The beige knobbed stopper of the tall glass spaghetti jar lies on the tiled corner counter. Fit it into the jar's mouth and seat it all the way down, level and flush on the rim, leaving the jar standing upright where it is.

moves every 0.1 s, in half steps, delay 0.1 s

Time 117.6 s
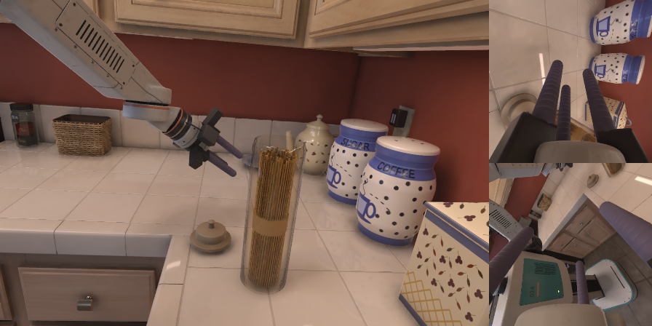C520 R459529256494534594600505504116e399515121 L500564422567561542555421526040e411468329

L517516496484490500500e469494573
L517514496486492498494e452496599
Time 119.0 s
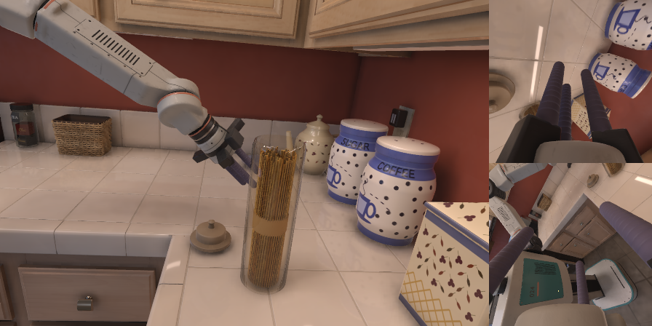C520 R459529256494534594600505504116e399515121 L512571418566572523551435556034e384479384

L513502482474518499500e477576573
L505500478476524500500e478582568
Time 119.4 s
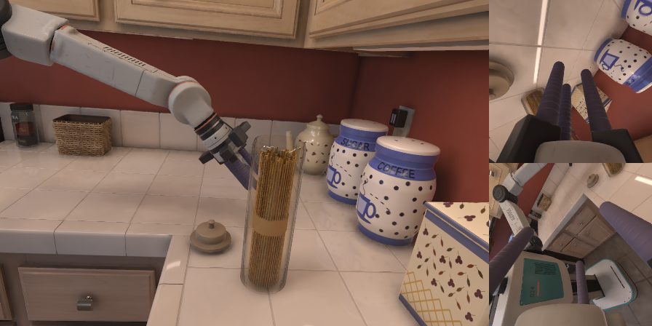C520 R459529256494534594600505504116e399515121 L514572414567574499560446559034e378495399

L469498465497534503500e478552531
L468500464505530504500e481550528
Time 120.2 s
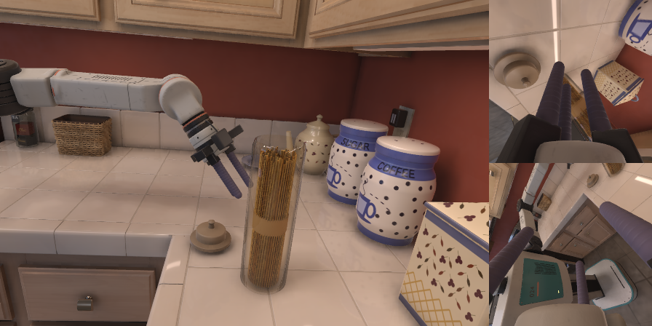C520 R459529256494534594600505504116e399515121 L505573405561578484577447536034e368526415

L466512476520512501500e488570511
L461516477521512500500
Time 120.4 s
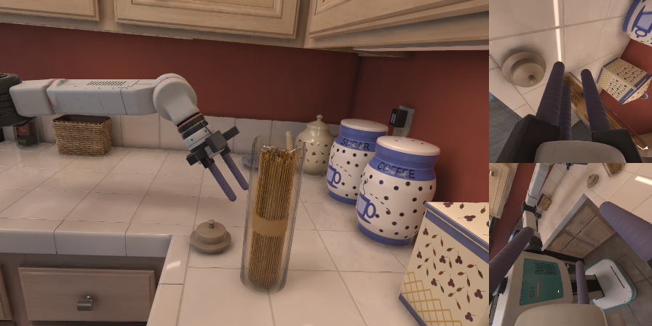C520 R459529256494534594600505504116e399515121 L502574402560579487579446529034e367533416

L460516473524510500500
L458520472526508501500e486560501
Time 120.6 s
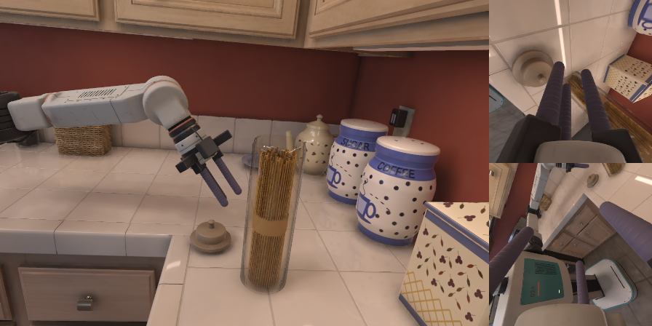C520 R459529256494534594600505504116e399515121 L498576400560580491580443521034e365543417

L461518475524506500500e486540498
L469514478520504499500e486522498
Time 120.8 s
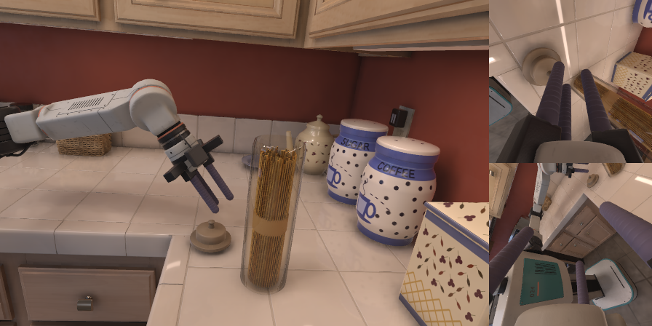C520 R459528256494534594600505504116e399515121 L494578397560580497580441513034e363551417

L477512483514504499500e490506499
L485508490510502501500
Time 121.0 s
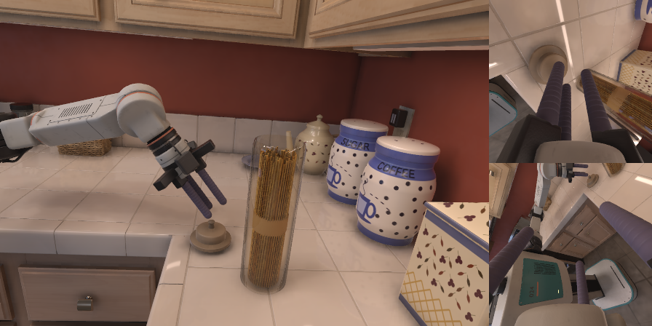C520 R459529256494534594600505504116e399515121 L491580395560580502579440508034e361555417

hold
L497498497
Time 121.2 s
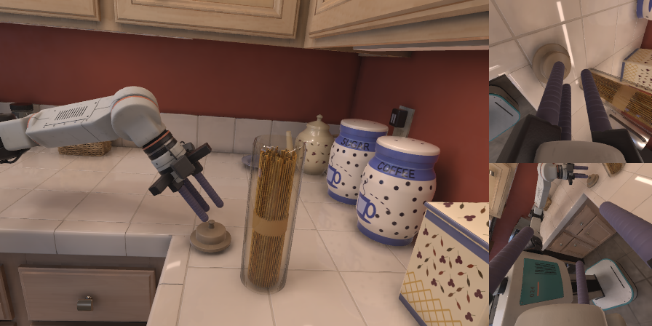C520 R459529256494534594600505504116e399515121 L490581394560580504580440506034e360556417

L497498497
hold
hold
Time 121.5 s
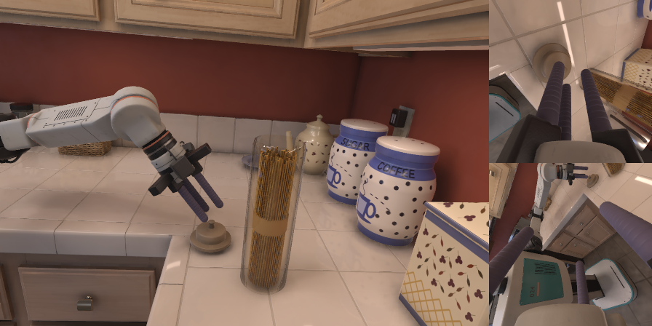C520 R459529256494534594600505504116e399515121 L489581394560580504580440506034e360555417

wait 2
L497496497
hold
L496498499
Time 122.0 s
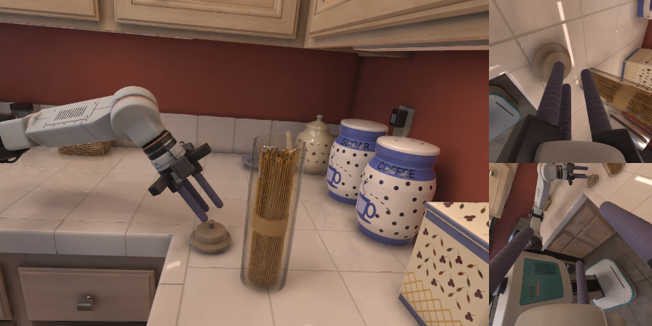C520 R459529256494534594600505504116e399515121 L489581394560580504580440506034e360555417

hold
hold
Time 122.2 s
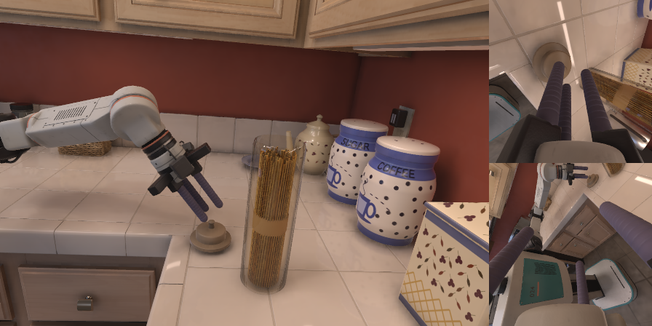C520 R459529256494534594600505504116e399515121 L489581394560580504580440506034e360556417

L501508498
L503518500
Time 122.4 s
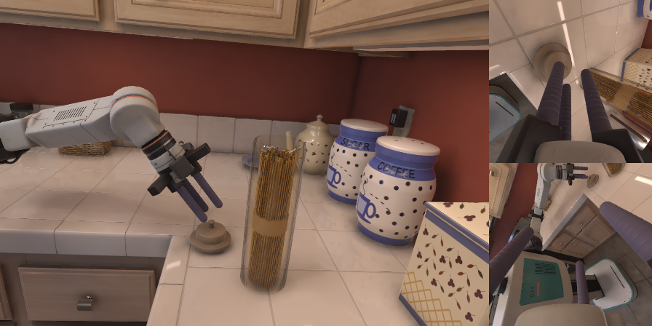C520 R459529256494534594600505504116e399515121 L489581394560580504580440506034e360556417

L503524500e496490502
L503524500
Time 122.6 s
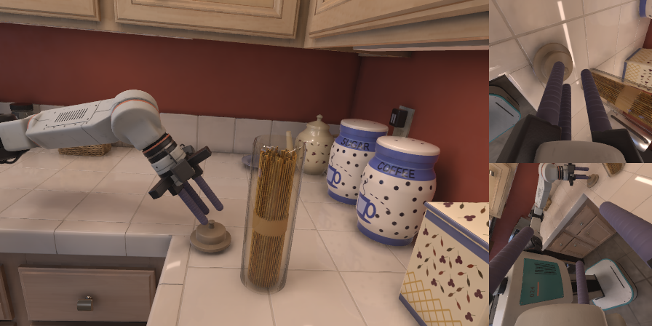C520 R459529256494534594600505504116e399515121 L490583394560580504580440506034e360556417

L503520500
L502512501
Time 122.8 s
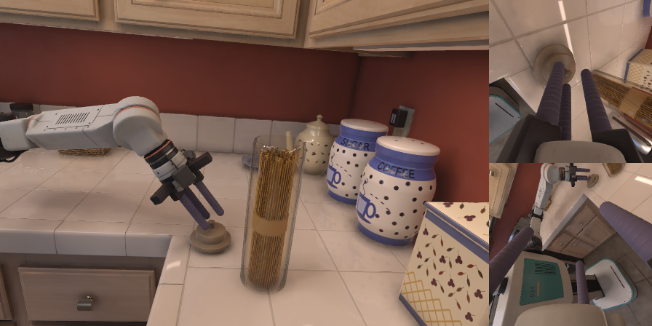C520 R459529256494534594600505504116e399515121 L490586394560580504580440506034e359555417

L498506499
L497502497
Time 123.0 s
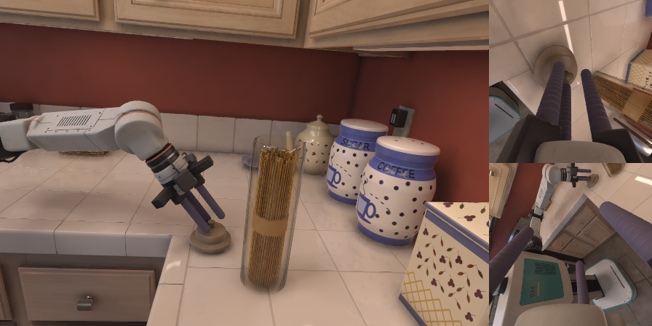C520 R459529256494534594600505504116e399515121 L491588394560580504580440506034e359555417

hold
hold
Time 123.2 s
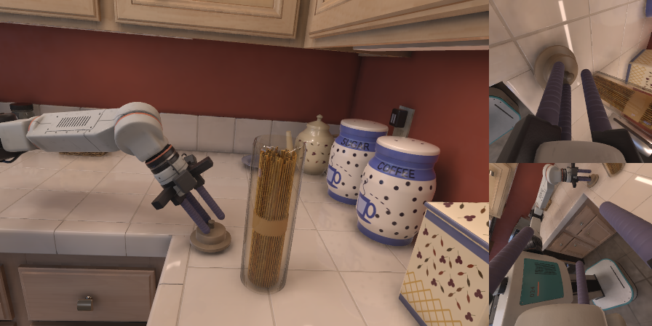C520 R459529256494534594600505504116e399515121 L491588394560580504580440506033e359555417

L498502499500500500467
hold
hold
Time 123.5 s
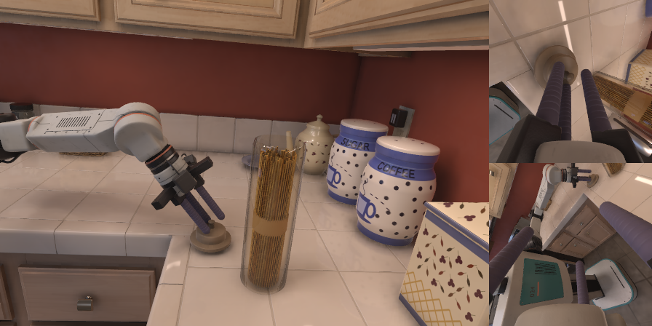C520 R459529256494534594600505504116e399515121 L491588394560580504580440506033e359555417

hold
hold
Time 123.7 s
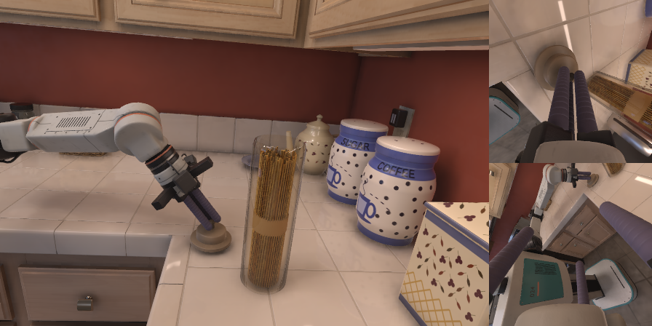C520 R459529256494534594600505504116e399515121 L491588394560580504580440506012e359555417

hold
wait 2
L503486500
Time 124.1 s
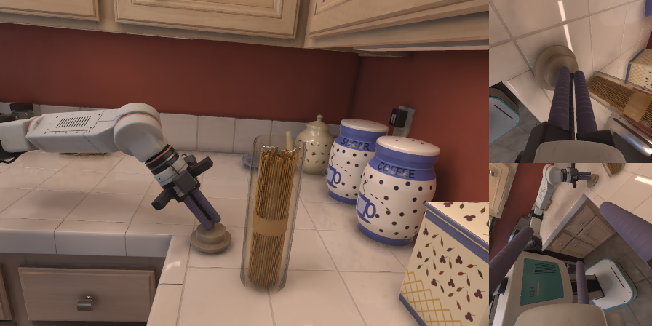C520 R459529256494534594600505504116e399515121 L491588394560580504579440506012e359555417

L510470501
L521452500
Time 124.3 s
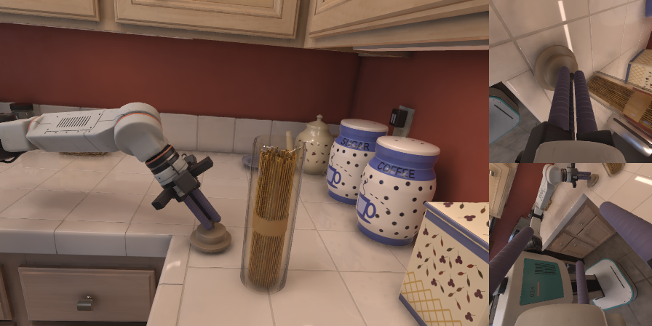C520 R459529256494534594600505504116e399515121 L491587394560580504580440506011e360554417

L530438502501500498500
L539420504501498498500
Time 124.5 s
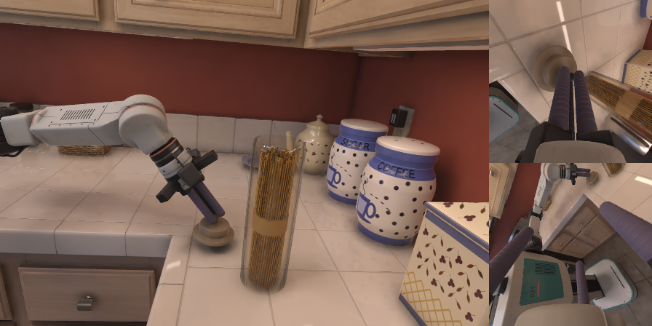C520 R459529256494534594600505504116e399515121 L494583395560580504580440506011e362550417

L542410507500496497500
L534402506501496496500
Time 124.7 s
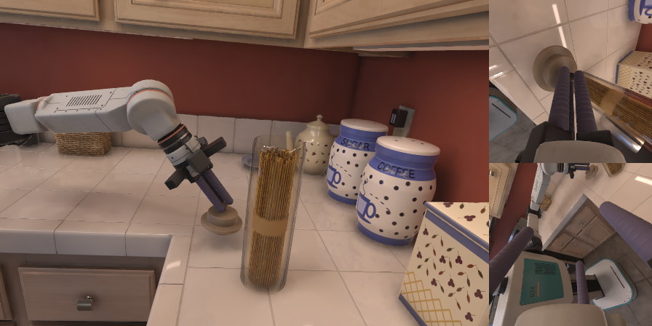C520 R459529256494534594600505504116e399515121 L498575395560580505580440506011e366542417

L526398507501496496500
L522396508501496496500
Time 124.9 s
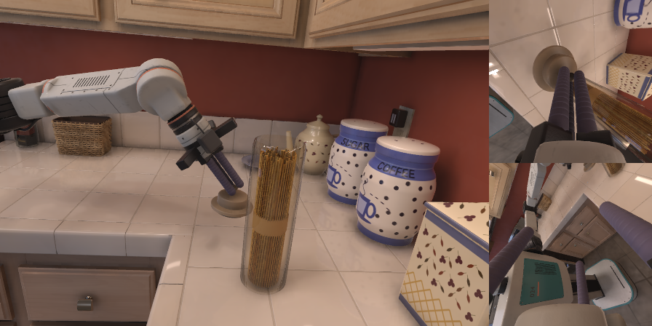C520 R459529256494534594600505504116e399515121 L503564396561579506579439507011e370534416

L519396509501496496500
L519396509501496496500e528446482
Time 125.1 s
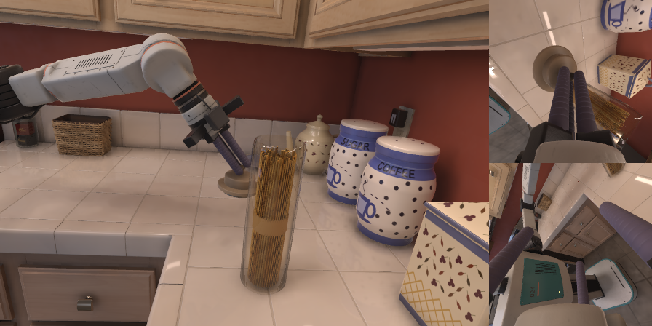C520 R459529256494534594600505504116e399515121 L505553397562578507578438508011e373527414

L520398507501496496500e531446479
L520400507500496497500e532442475
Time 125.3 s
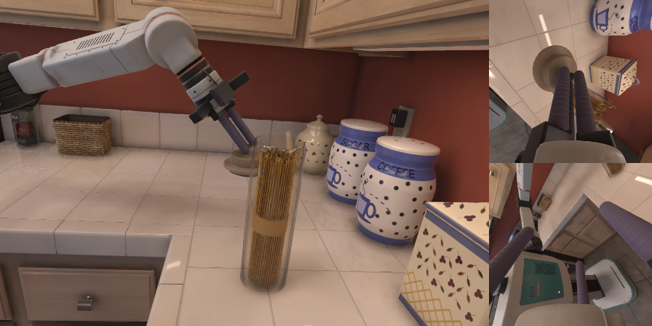C520 R459529256494534594600505504116e399515121 L508542399563577508577437509011e376521413

L520398507501494496500
L520398499
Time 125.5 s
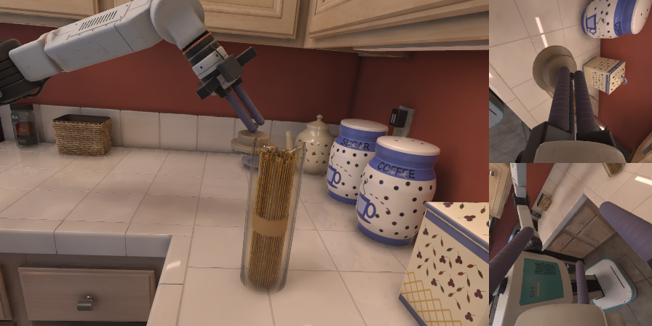C520 R459529256494534594600505504116e399515121 L510531400563577509576436511011e379515410

L520404486503496497500
L518428452501494496500
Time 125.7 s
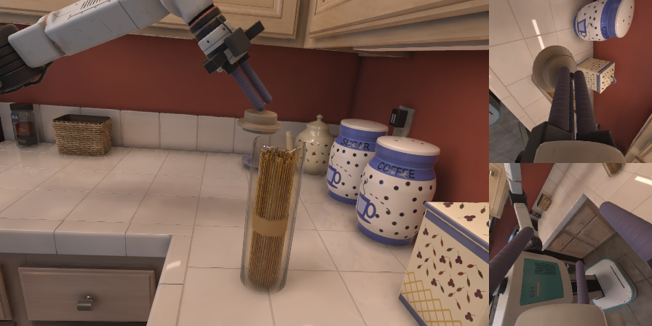C520 R459529256494534594600505504116e399515121 L513520400564576510575435512011e382508407

L514458420501494496500
L510478408
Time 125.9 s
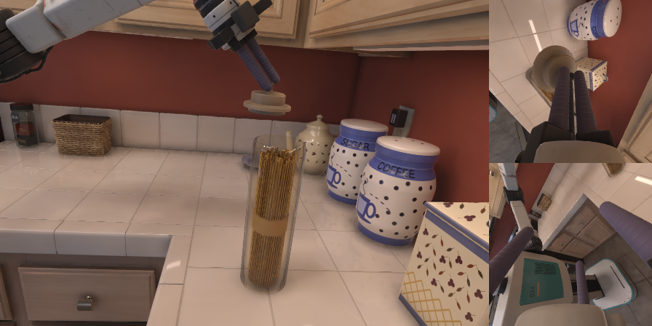C520 R459529256494534594600505504116e399515121 L515511395564576511574435513011e385503403

L508490412500498497500
L506502423500496497500
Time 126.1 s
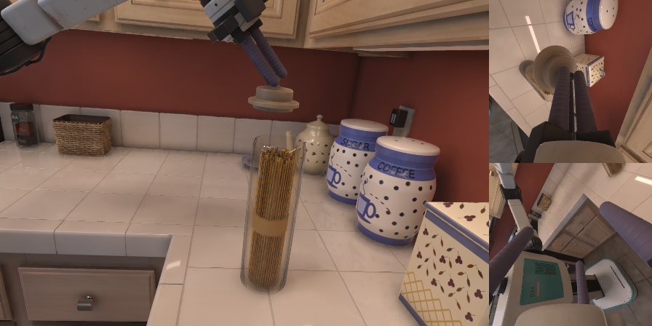C520 R459529256494534594600505504116e399515121 L517509385565575513574434514011e387499400

L505510436
L501518453
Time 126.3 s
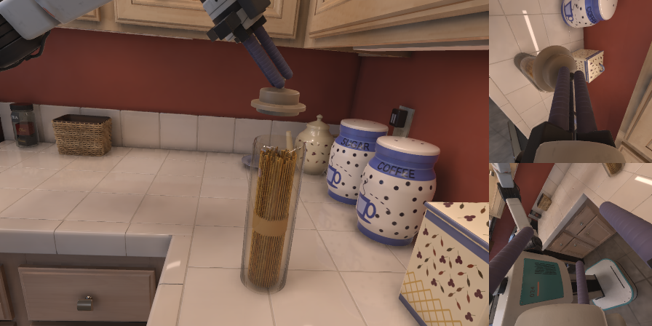C520 R459529256494534594600505504116e399515121 L518509376565574514573433515011e389497398

L501524469498500499500
L499524483
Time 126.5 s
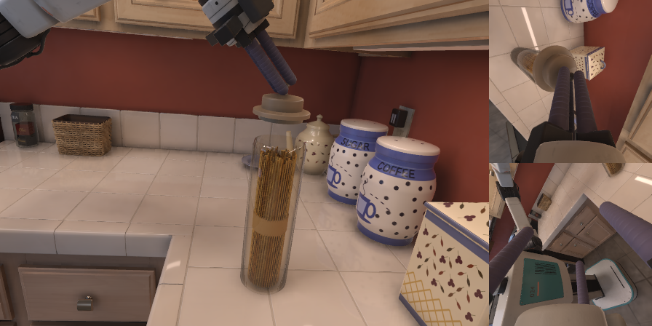C520 R459529256494534594600505504116e399515121 L518511371566574515573433515011e390496397

L498518490
L497512495
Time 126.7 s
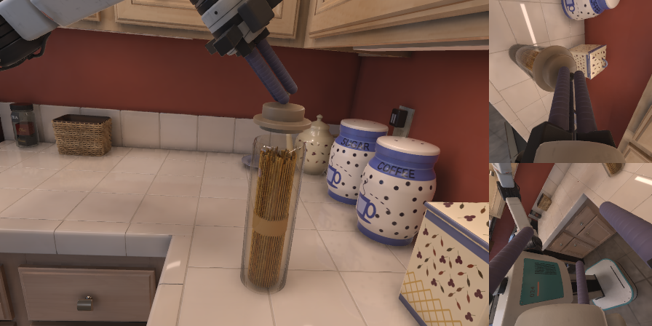C520 R459529256494534594600505504116e399515121 L519514368566574514572433516011e391497397

L497506497
hold
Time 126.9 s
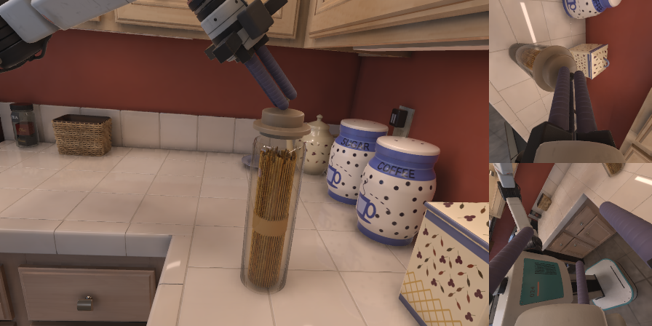C520 R459529256494534594600505504116e399515121 L519516368566574514572433516011e391497398

L497498500
hold
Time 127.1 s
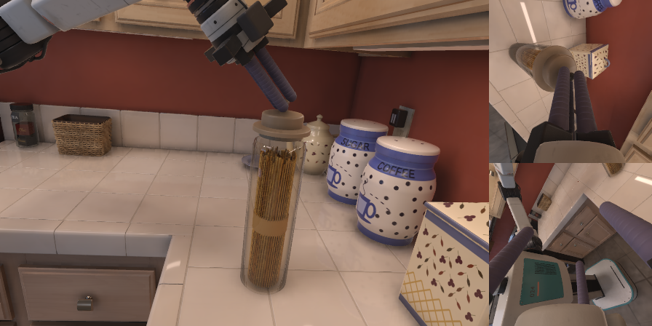C520 R459529256494534594600505504116e399515121 L519517368566574514572433516011e391497398

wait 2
L497502500500500503500
L500506500
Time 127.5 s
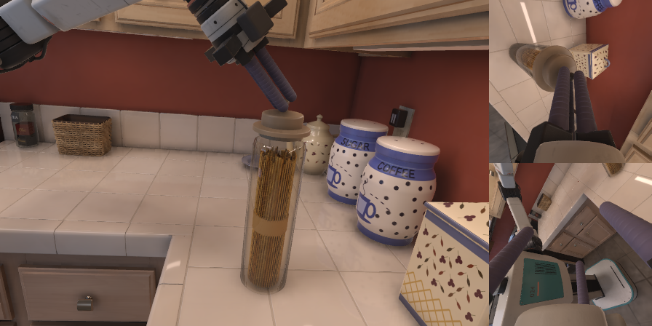C520 R459529256494534594600505504116e399515121 L519517368566574514572433516011e391497398

L500506500
L499506502500500500500
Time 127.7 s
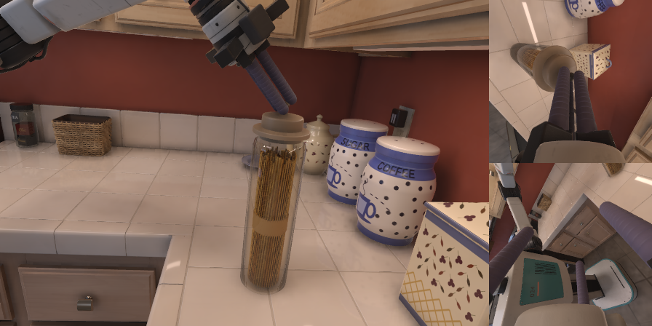C520 R459529256494534594600505504116e399515121 L519518368565575514573434516011e391497397

L497506500
L496506499
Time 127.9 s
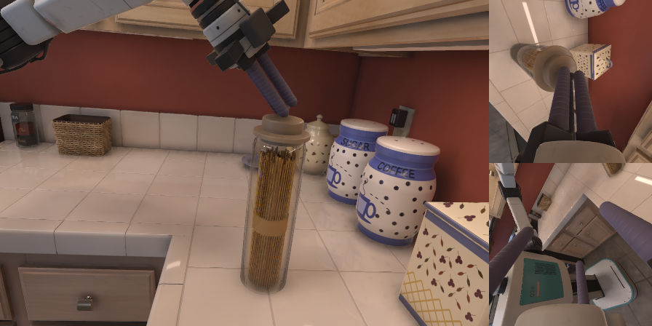C520 R459529256494534594600505504116e399515121 L519519368565575514573434516011e391498398

L496508499
L497508500
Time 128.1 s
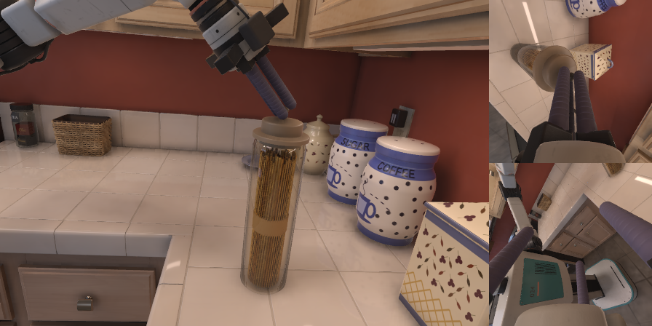C520 R459529256494534594600505504116e399515121 L519520368565575514573434516011e391498398

L497508500
L497508500
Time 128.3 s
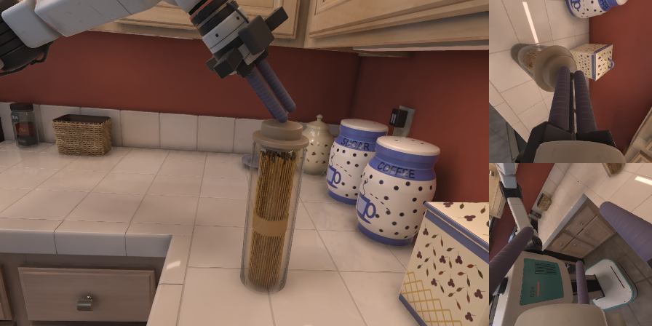C520 R459529256494534594600505504116e399515121 L519521368565575514573434516011e391499398

L497510500
L498512499
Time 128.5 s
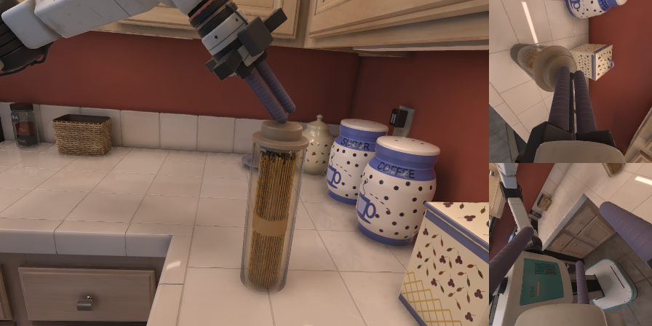C520 R459529256494534594600505504116e399515121 L519521368565574514573433516011e391499399

L499498502500500500500
L497498500499500502500
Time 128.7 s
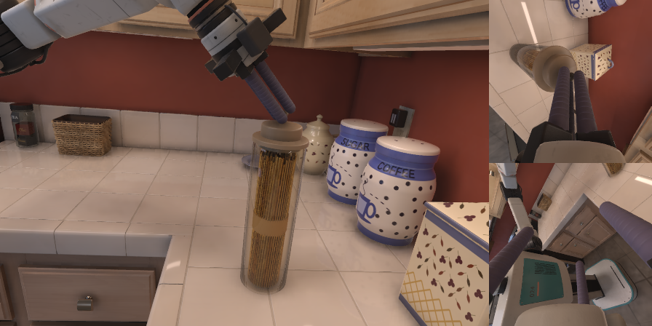C520 R459529256494534594600505504116e399515121 L519521368566574514572433515011e391499399

hold
hold
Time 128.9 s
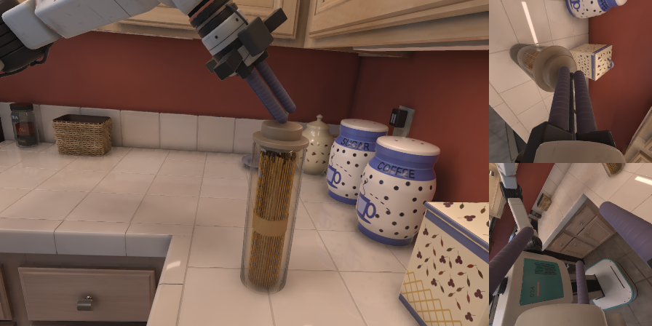C520 R459529256494534594600505504116e399515121 L519521368565574514573433516011e391499399

hold
hold
L498500499500500500516
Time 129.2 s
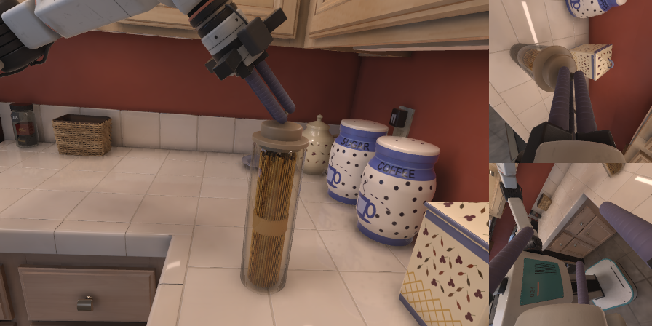C520 R459529256494534594600505504116e399515121 L519521368565574514573433516011e391499399

L498500499500500503500
hold
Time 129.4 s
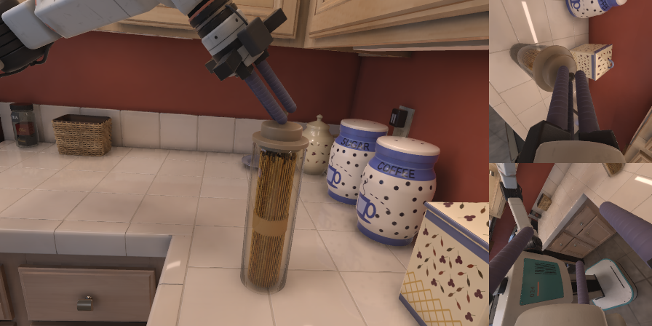C520 R459529256494534594600505504116e399515121 L519521368565574514573433516024e391499399

hold
hold
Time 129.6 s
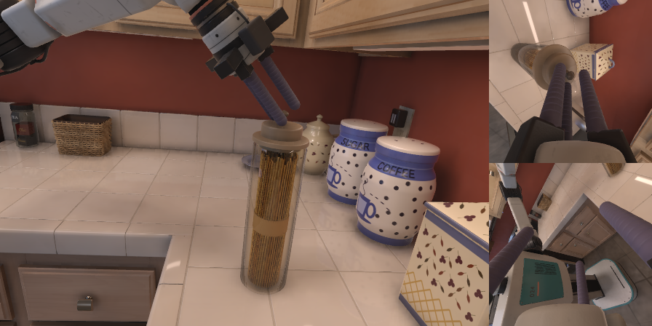C520 R459529255494534594600505504116e399515121 L519521368564575514574434515027e391499398

L494492500
L490478499500500500521
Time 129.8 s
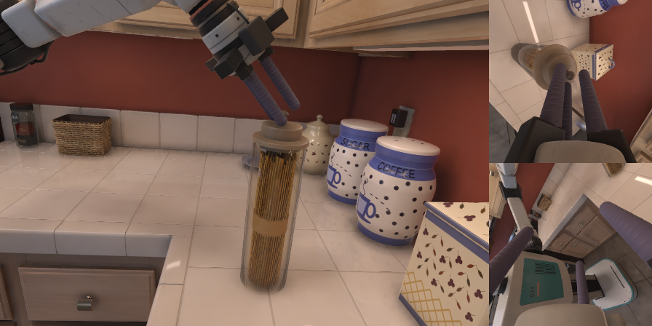C520 R459529256494534594600505504116e399515121 L519521368564575514574434516027e391499398

L475460495
L455446491500500500540
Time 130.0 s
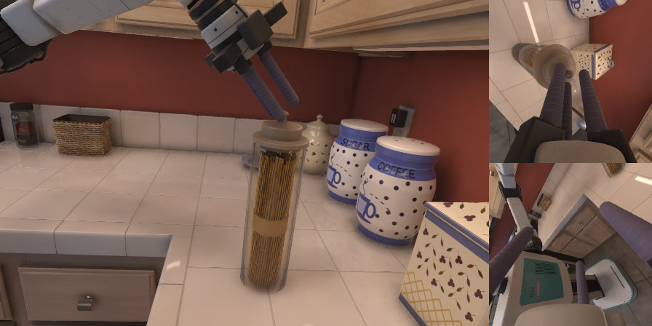C520 R459529256494534594600505504116e399515121 L518518368564575514574434516028e391498398

L432448487500500500540
L415456482500500500540e467514519
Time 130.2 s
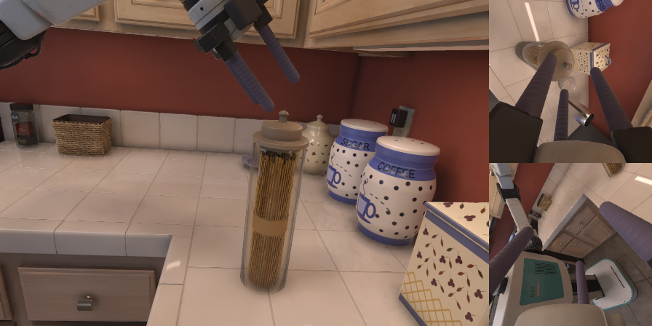C520 R459529256494534594600505504116e399515121 L512512367564575514574434516076e388496398

L415466482500500500540e478530526
L425474486e489530522
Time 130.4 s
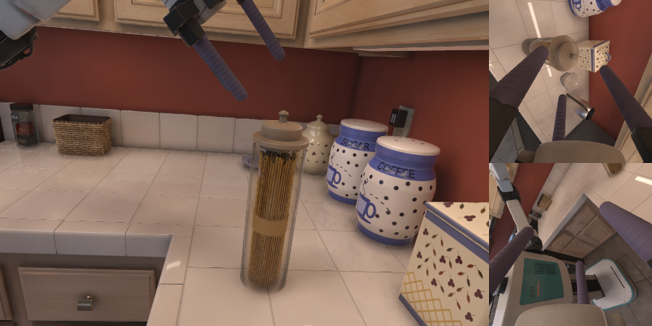C520 R459529255494534594600505504116e399515121 L502508364565575514573434515107e384498400

L443480490e495522515
L460486492e501516508
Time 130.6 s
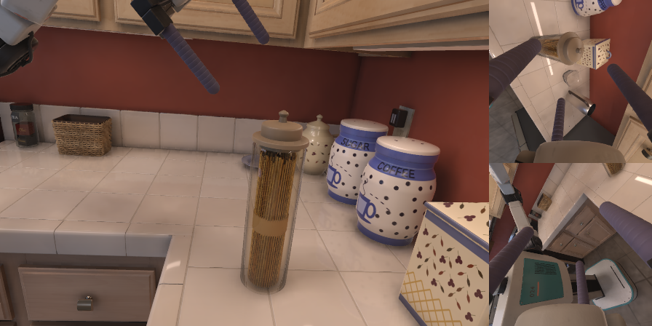C520 R459529256494534594600505504116e399515121 L495505363565575514573433516116e382501403

L475492495e505510504
hold
